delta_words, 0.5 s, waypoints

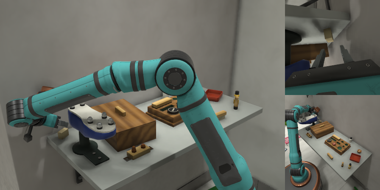R -351 570 1094, 36 57 74, -90 0 43, 48. Camera 640, -1 38 92, 100 2 0

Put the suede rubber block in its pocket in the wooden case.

R right 4 down 37 away 4 tipaway 0
